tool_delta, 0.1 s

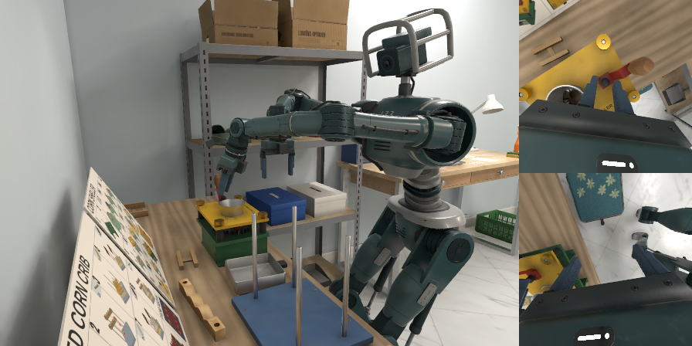R 60 264 1161, 0 100 1, 91 0 40, 94. L -120 283 1030, -33 94 12, 32 0 95, 28. Base. Camera 455, 0 22 98, 100 2 0

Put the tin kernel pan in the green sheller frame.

R500500500 L506495455502501498500 B500500500
